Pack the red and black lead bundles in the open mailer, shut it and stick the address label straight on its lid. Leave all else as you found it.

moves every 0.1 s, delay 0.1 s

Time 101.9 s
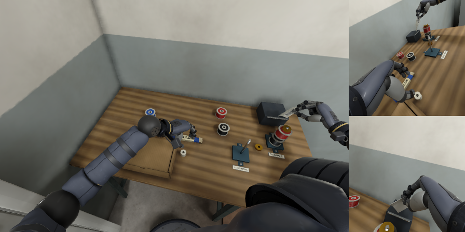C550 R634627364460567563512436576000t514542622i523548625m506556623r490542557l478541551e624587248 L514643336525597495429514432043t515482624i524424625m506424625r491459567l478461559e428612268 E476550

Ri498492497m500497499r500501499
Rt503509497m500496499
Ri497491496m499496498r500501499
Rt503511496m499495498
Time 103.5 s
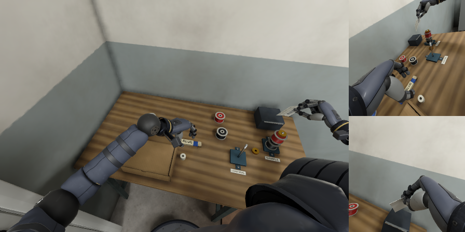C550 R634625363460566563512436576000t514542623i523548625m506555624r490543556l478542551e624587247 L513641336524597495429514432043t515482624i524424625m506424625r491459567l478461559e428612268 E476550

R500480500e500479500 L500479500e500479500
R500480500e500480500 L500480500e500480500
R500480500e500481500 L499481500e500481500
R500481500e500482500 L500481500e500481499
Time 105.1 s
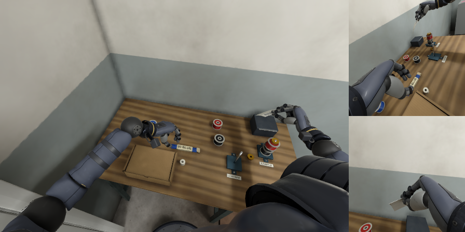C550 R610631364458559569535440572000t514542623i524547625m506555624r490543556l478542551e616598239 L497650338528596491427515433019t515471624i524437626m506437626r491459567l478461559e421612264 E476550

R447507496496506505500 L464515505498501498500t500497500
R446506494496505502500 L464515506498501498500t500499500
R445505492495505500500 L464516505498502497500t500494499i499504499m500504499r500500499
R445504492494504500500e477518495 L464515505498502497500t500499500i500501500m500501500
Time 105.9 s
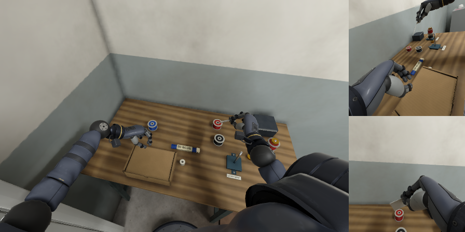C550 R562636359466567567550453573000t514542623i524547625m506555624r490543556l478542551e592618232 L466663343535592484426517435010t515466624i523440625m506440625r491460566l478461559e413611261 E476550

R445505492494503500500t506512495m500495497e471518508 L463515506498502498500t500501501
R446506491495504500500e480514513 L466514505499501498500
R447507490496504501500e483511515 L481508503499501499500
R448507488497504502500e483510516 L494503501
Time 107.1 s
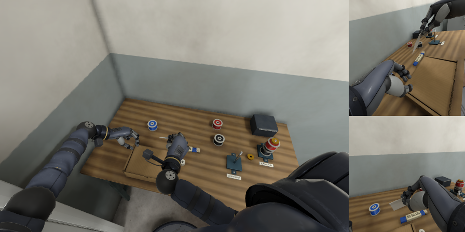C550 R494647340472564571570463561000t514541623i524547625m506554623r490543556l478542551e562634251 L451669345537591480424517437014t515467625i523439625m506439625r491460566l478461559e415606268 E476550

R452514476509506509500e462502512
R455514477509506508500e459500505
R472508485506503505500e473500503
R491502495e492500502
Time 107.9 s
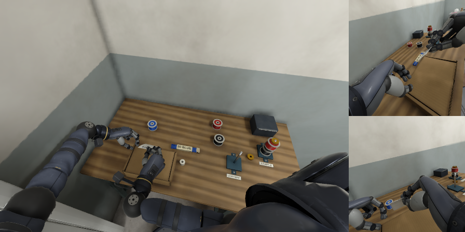C550 R474652330471550582579464549000t514541623i524547625m506554623r490543556l478542551e544635258 L451669345537591480424517437014t515467625i523439625m506439625r491460566l478461559e415606268 E476550

R500501500
hold
hold
hold
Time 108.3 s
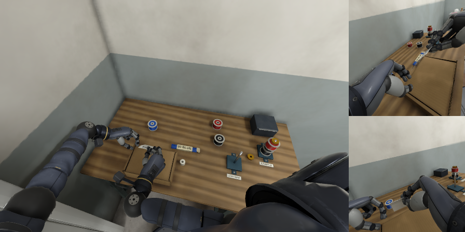C550 R474652330471550582579464549000t514541623i524547625m506554623r490543556l478542551e545635258 L451669345537591480424517437014t515467625i523439625m506439625r491460566l478461559e416606268 E476550

R502508500498496498500
R504516500496493496500
R504519500497495497500
R501519499
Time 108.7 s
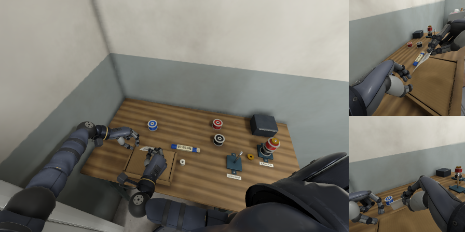C550 R475657330468554578575464555000t514541623i524547625m506554623r490543556l478542551e548635258 L451669345537591480424517437014t515467625i523439625m506439625r491460566l478461559e416606268 E476550

R498517494
R497515489
R497516487t507513495
R497517488 L502500499
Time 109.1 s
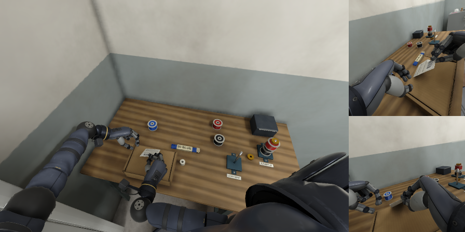C550 R474665327468554578574463556000t515541623i524547625m506554623r490543556l478542551e547635257 L451669345537591480424517437014t515467625i523439625m506439625r491460566l478461559e416606268 E476550

R498518489 L514502498
R498517490 L524505496501499500500
R499510494 L519504497
hold
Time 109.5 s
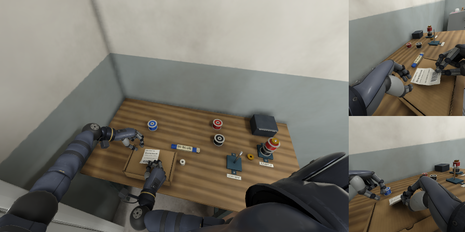C550 R473672323468554578574463556000t515541623i524547625m506553623r490543556l478542551e545635255 L457671344537591481425518437014t515467625i523439625m506439625r491460566l478461559e417608266 E476550

L500499500
R500500500
L500500500
hold
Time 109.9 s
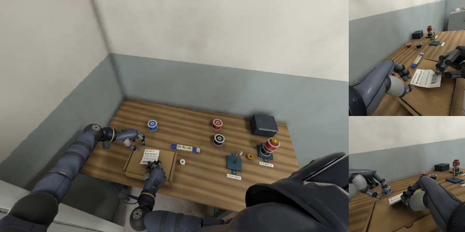C550 R473672322468554578574464556000t515541623i524547625m506553623r490543556l478542551e544635255 L458671344537591481425518436014t515467625i523439625m506439625r491460566l478461559e417609265 E476550

hold
hold
L501499500
hold
L500500499
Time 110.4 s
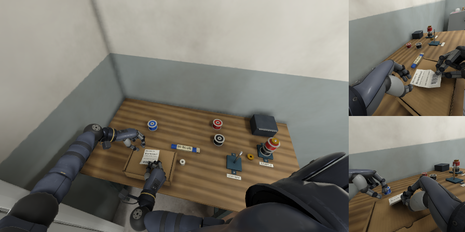C550 R473672322468554578574464556000t515541623i524547625m506553623r490543556l478542551e544635255 L458670344537591481425518436014t515467625i523439625m506439625r491460566l478461559e417609265 E476550

hold
hold
R498500499500503500500e493500504 L510503497
R495500499500506500500e485499506 L520506494
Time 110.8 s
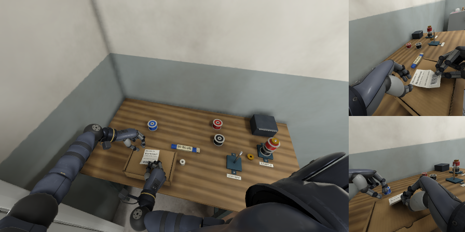C550 R473672322468554578574464556000t515541623i524547625m506553623r490543556l478542551e544635255 L458670344537591481425518436014t515467625i523439625m506439625r491460566l478461559e417609265 E476550

R493500499500507500500e481498505 L524507493
R494500498499507499500e482498504 L523507493
R495501497500505500500e486498505 L523507492
R497504497500503500500e491498504 L521506493
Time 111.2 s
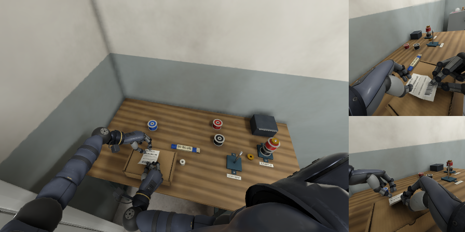C550 R471672322476554580579463549000t515541623i524547625m506553623r490543556l478542551e537634257 L467673341537591481425518436014t515467625i523439625m506439625r491460566l478461559e419612263 E476550

Re495499503 L513504496
hold
L501500500
hold
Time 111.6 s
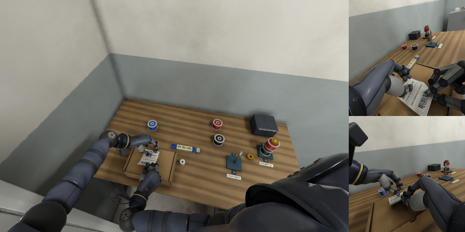C550 R470673321478554581581463546000t515541623i524547625m506553623r490543556l478542551e535634258 L473675339537591481425518436014t515467625i523439625m506439625r491460566l478461559e421614261 E476550

L500500500
L500505500
L500510500
L500512500
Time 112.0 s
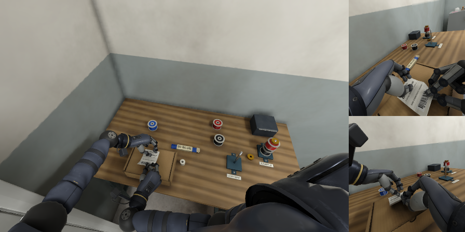C550 R471673321478554581581463546000t515541623i524547625m506553623r490543556l478542551e535634258 L473676339537591481425518436014t515467625i523439625m506439625r491460566l478461559e422614262 E476550

L500512500
L500508500
hold
Lt496502500
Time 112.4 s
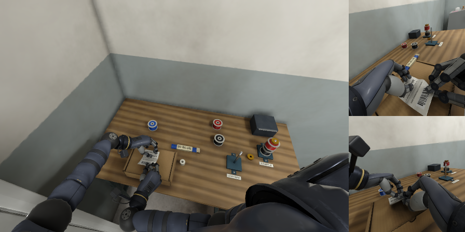C550 R471673322478554581581463546000t515541623i524547625m506553623r490543556l478542551e535634259 L473679340538591481425518436012t518466624i523439625m506439625r491460566l478461559e424614263 E476550

Lt496503500
Rt505510497i497493497m500498499 Lt495503500m500500501
Rt502503499i499498499m500499500
Rt500499500i500501500m500501500 Lt496502500m500499501
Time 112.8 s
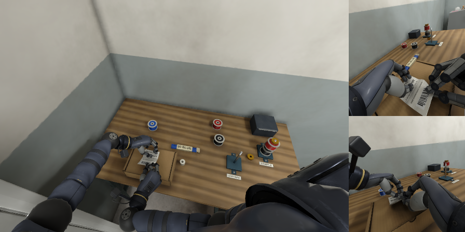C550 R471673322478554581581463546000t515541623i524547625m506553623r490543556l478542551e535634259 L473679340538591481425518436012t518466624i523439625m506439625r491460566l478461559e424614263 E476550

R500500500t500498500i500502501m500502500 L500506498t498496499i500502500m500501500
Rt501497500i501505501m500504500 Lt499491498i500504499m500503499r499500497l501499497
Rt502496500i501507502m500505500 Lt499488496i499506498m500505498
Rt502485500i501524501m500513501r500498504l501498502 Lr500500497
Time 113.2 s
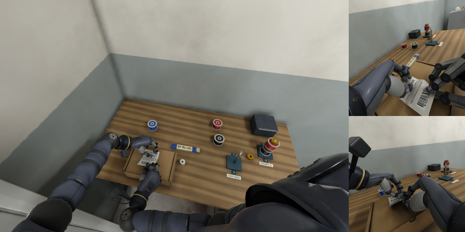C550 R471673321478554581581463546000t513539623i523547625m506556623r490543556l478542551e535634259 L473679340538591482425518436008t517464623i523440625m506440624r490459565l478461559e424614263 E476550

Rt502482501i501520501m500512502r500499504l501497503 Lt499508502i500497501m500497502r500500502l500500502
Rt501483500m500507502r500498507l500499504 Li501495502m500495503r500500502l500501503
Rt502488500i499504499l500499503 Lm500494504r500500502
Rr500500504 Lt499507502m500494504r500500502
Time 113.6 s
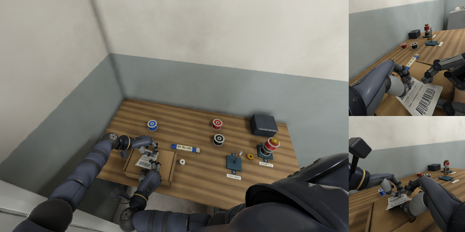C550 R471673321478554581581463546029t515523624i524567626m506568625r490541560l479539554e535634259 L473680340538591482425519437005t516462623i523441625m506442623r490460565l479461558e424615263 E476550

Rr500500502l500500502 Lt498508502m500493504r500500501
Rt502497501r500500502l501500502 Lt498508503
Rt502498501r500500502 Lt498509502m500492504
Rt501500501l501500502 Lt498509502m500491504
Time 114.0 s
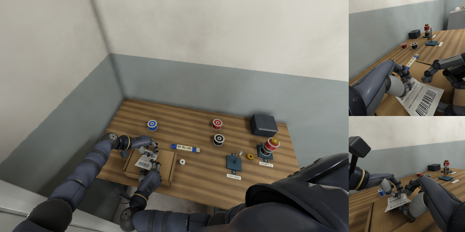C550 R471673322478554581581463546034t515518624i523568626m506568625r490540564l478539557e535634259 L473679340538591482425518436008t516464623i524439625m506442624r490460566l479461559e424615263 E476550

Rt501501501r500500501l500500502 Lt497510502
Rt501502500 Lm500491504
Rt500502500 L500506498499497500500t497510502
Rt500503500 L500506498499494500500t496510502
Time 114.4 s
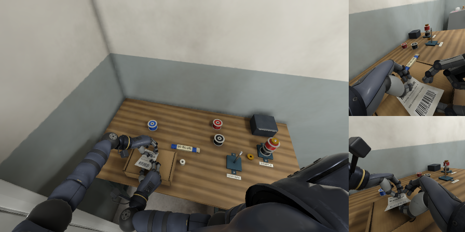C550 R471673321478554581581463546033t516520625i523568626m506568625r490540566l479539559e535634259 L473679340538591482425518436011t516465624i524439625m506440625r490460566l479461559e424614263 E476550

Rt499503500 L499507497499493500500
Rt499503500 L499507497499493501500t497510502
Rt499504500 L499507497499493501500t497510502m501497501
L499507498500494500500m500498500
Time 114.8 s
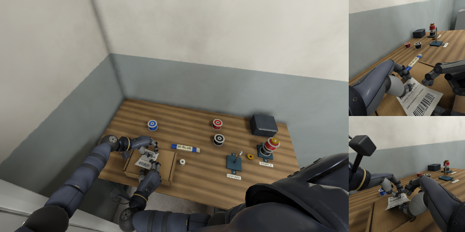C550 R470673321478554581581463546031t516521625i523568626m506568625r490540566l479539559e535634259 L473679340540591485431518430014t515466624i524439625m506435627r490460566l479461559e422617259 E476550

Rt499503500 Lm500500499
L500507497499499500500m500504498
L500507497t497510501m500505498
hold
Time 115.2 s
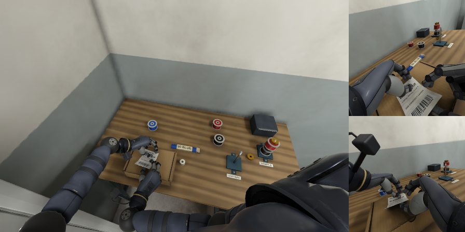C550 R471673321478554581581463546027t515525625i523568626m506568625r490540566l479539559e535634259 L473679340541591487435519426015t515467624i524439625m506435627r490460566l479461559e421618257 E476550

Rt501508500i498497500 Lt498511501
Rt501510499i499494498 Lt498511502
Rt501510499i499493498
Rt501511498i500494498
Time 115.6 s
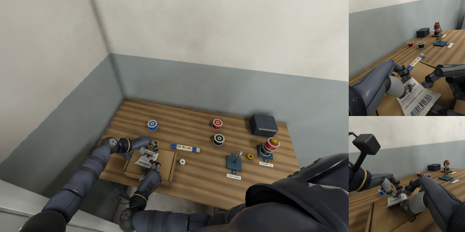C550 R471673321478554581581463546020t516531625i522565625m506568625r490540566l479539559e535634259 L473679340540591487436518426013t515467624i524439625m506438625r490460566l479461559e421618257 E476550

Rt501511498i499496499
Rt501510498i499496500
Ri500496499
Ri500495499
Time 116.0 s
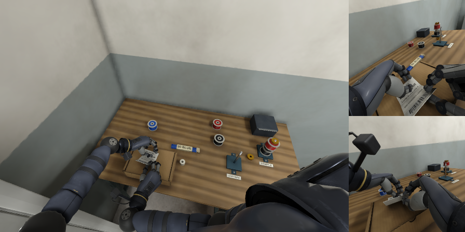C550 R471673321478554581581463546004t517544623i521558623m506568625r490540566l479539559e535634259 L473679340541591487436518426013t515467624i524439625m506438625r490460566l479461559e421618257 E476550

Rt501505498i500495498
Rt500507497
Rt500509496i499495498
Rt500510495i499495499 Lt498511503
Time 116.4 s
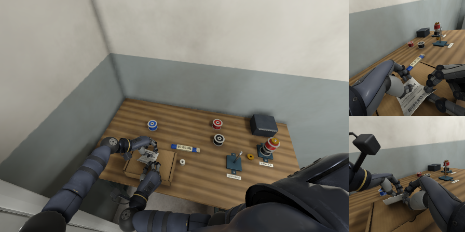C550 R470673321478554581581463546002t517545622i522557623m506568625r490540566l479539559e535634259 L473679340541591487436518426013t515467624i524439625m506438625r490460566l479461559e421618257 E476550

Rt500511495i499496499
R501501500t500512495 Lt498512502
R502503499500498500500i500494498
R503505498500496500500e510502506 Lt498512501
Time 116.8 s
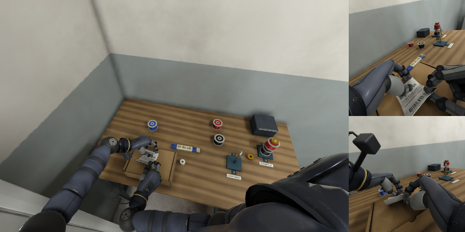C550 R471673321478554581581463546000t516548621i521558624m506568625r490540566l479539559e535634259 L473679340541590487436518426013t515467625i524439625m506438625r490460566l479461559e421618257 E476550

R504505498500494500500e515503510
R505504499500493500500e518502509 Le498500499
R505502499500492500500
R504501500500493500500
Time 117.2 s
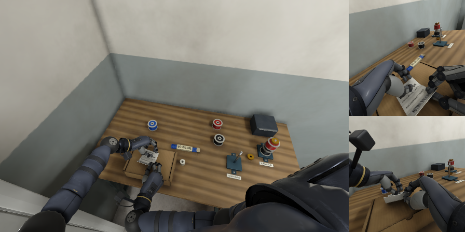C550 R472675320471554579576463553000t516549621i522558624m506568625r490540566l479539559e541635262 L473679340541591487436518426014t515467624i524439625m506438625r490460566l479461559e420617257 E476550

R503500500
R501500500
hold
hold
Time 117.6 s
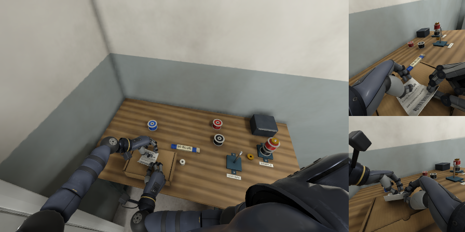C550 R472675320467554577573463558000t516550621i522558624m506568625r490540566l479539559e545635263 L473679340540591487435518426014t516468624i524439625m506438625r490460566l479461559e420617257 E476550

L500503496t497512502
L499498496t496512502
L496493497500503500500t497509501
L493492497500507500500t498504500
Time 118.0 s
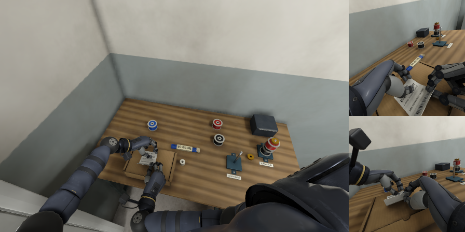C550 R473675320467554577573463557000t515550621i522558624m506568625r490540566l479539559e545635262 L473678339540591487435518426021t514474626i524439625m506438625r490460566l479461559e419617256 E476550

L495494498t501494499
L498498499t502490499
L500499500t502491499
Lt501494499
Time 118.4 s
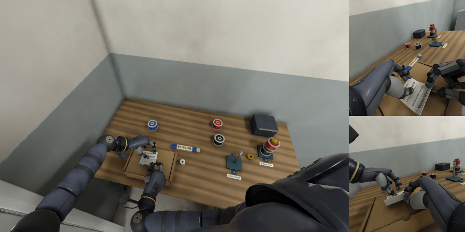C550 R473675320467554577573463557000t515550621i522558624m506568625r490540566l479539559e545635262 L471676338539591484431518430020t514473625i524439625m506438625r490460566l479461559e418616257 E476550

L500500500500501500500t501497499
R500500501500504500500 L500502502500505500500
R499500502500508500500e485499503 L499503503500509500500
R499500502500506500500 L499502502500507500500
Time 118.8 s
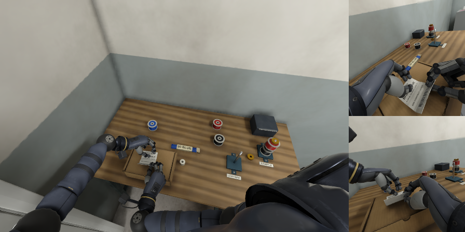C550 R473675320469554578574463556000t515550620i522558624m506568625r490540566l479539559e544635262 L471676338539591483429518432014t515467624i524439625m506438625r490460566l479461559e419615259 E476550

hold
hold
Rt500497502
R499500499t500494502
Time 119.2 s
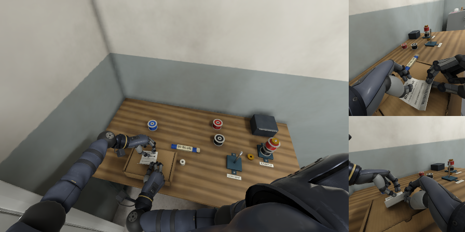C550 R473675321473554580577463552000t515551620i522558624m506568625r490540566l479539559e541635263 L471676339538591481425518437013t515467624i524439625m506438625r490460566l479461559e420614261 E476550

R496500499t501492503
R493500499t502493501e493498505
R494500499t503498500i500496499e494499506
Rt503503498i500497499
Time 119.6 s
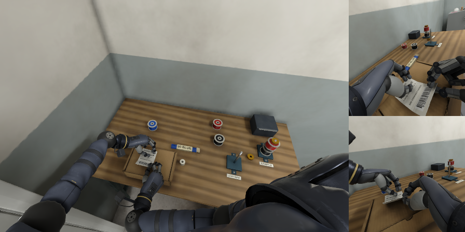C550 R471675320473554580577463552003t514542623i521553622m506568625r490540566l479539559e539634264 L471677339538591481425518437013t515467624i524439625m506438625r490460566l479461559e420614261 E476550

Rt504510496i500496498
hold
hold
Rt503507497i499495498 L495502499
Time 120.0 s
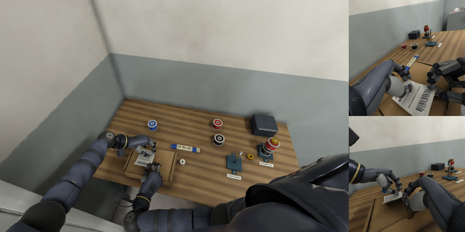C550 R471675320473554580577463552002t516543622i522553622m506568625r490540566l479539559e539634264 L471676339538591481425518437013t515467624i524439625m506438625r490460566l479461559e420614262 E476550

L491504499
L493506499
L497507500
L500507500
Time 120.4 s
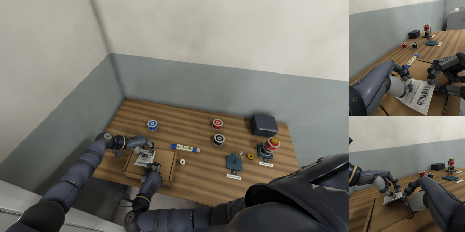C550 R471675320473554580577463552002t516543622i522553622m506568625r490540566l479539559e539634264 L469678338538591481425518437013t515467624i524439625m506438625r490460566l479461559e420614261 E476550

L500506500
hold
Lt498501501
Lt497502501m500501500
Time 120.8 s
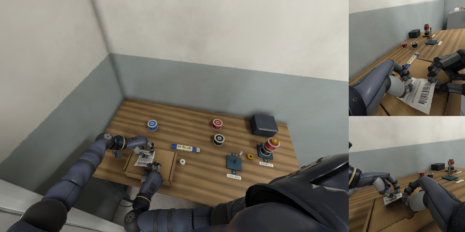C550 R471675320473554580577463552002t516543622i522553622m506568625r490540566l479539559e539634265 L468679339538591481425518437013t517466624i524439625m507438625r490460566l479461559e421614263 E476550

hold
Lt496502500
L501501498
L501497498t495503500
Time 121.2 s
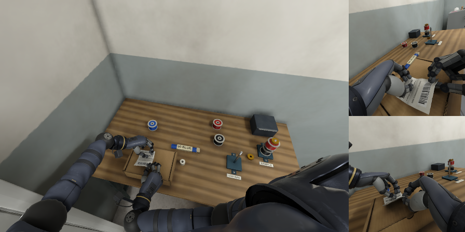C550 R471675320473554580577463552002t516543622i522553622m506568625r490540566l479539559e539634265 L468679339538591481425518437012t517466624i524439625m507439625r490460566l479461559e421614263 E476550

R499500501
R497500501e496498506 L500498500t499501500
R496500501e495498509 Lt502499500
R496500501e495499508
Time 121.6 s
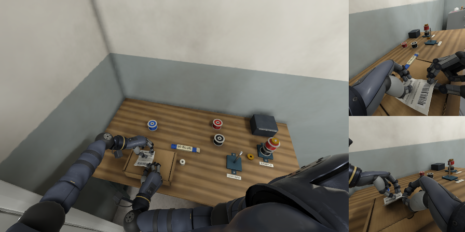C550 R470675320473554580577463552002t516543622i522553622m506568625r490540566l479539559e538634265 L468678338538591481425518437015t513469624i524439625m507439625r490460566l479461559e420614261 E476550

hold
hold
R500500500
hold
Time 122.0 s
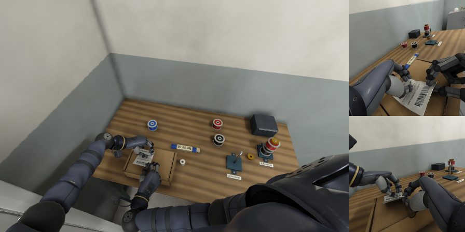C550 R469675320473554580577463552002t516543622i522553622m506568625r490540566l479539559e537634267 L468678338538591481425518437014t515468624i524439625m507439625r490460566l479461559e420614261 E476550

hold
R499501500 L500502501
Re498499505 L500504501
R499500500 L500505501
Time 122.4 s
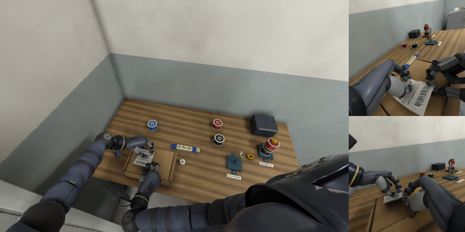C550 R469675321473554579577463552002t516543622i522553622m506568625r490540566l479539559e537634267 L468678338538591481425518437014t515468624i524439625m507439625r490460566l479461559e420614262 E476550

R499499501e498499507 L500506500
Re499499506
hold
hold
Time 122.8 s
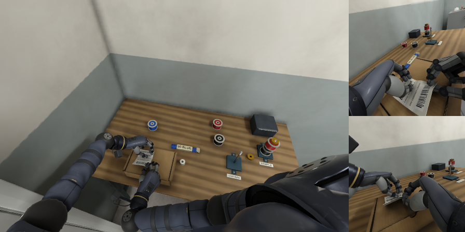C550 R469675321473554580577463552002t516543622i522553622m506568625r490540566l479539559e536633270 L468679339538591481425518437013t517467624i524439625m507439625r490460566l479461559e421614263 E476550

Lt497501501
hold
hold
R499500501 Lt496502500
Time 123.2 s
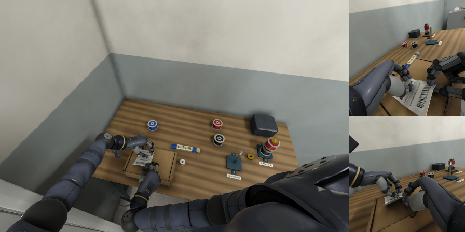C550 R469675321473554580577463552002t516543622i522553622m506568625r490540566l479539559e536633271 L468679339538591481425518437013t517467625i524439625m507439625r490460566l479461559e421614263 E476550

hold
Lt495502500
hold
Lt495502500
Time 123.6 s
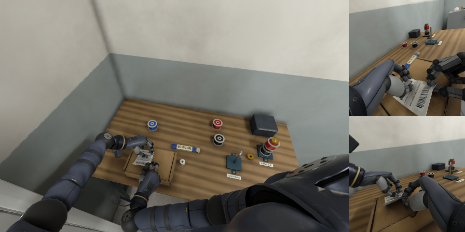C550 R468675321473554580577463552002t516543622i522553622m506568625r490540566l479539559e536633271 L468679339537591481425518437013t516467624i524439625m507439625r490460566l479461559e421614263 E476550

Rt500501500i500503500
Rt500501500i499503500 Lt495502500
Rt501500500i499503500
Rt501500500i499504500 Lt494503500
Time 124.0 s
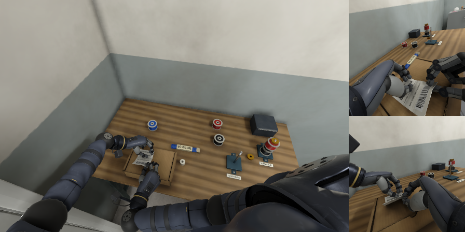C550 R468675321473554580577463552003t516543622i522555622m506568625r490540566l479539559e536633271 L468679339538591481425518437013t516467624i524439625m507439625r490460566l479461559e421614263 E476550

hold
Ri501503500 Lt494503501
Ri501503500
Ri501503500
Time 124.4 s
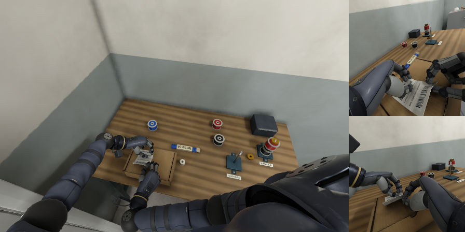C550 R468675321473554580577463552005t516543622i521559622m506568625r490540566l479539559e536633271 L468679339538591481425518437013t516467624i524439625m507439625r490460566l479461559e421614263 E476550

Ri500503500
Ri500503500 Lt494503500
Ri500504500
Ri501504500
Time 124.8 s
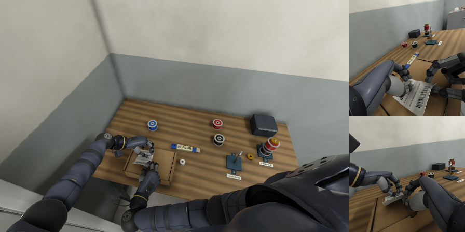C550 R468675321473554580577463552007t516543622i522562622m506568625r490540566l479539559e536633271 L468679339538591481425518437013t516467625i524439625m507439625r490460566l479461559e421614263 E476550

Ri501504500 Lt493503500
R501500500t498474502i502507503m500505500 L500506499
R501500497500498500500t498467501i501509503m500508500
R501499493499496500500t499466500
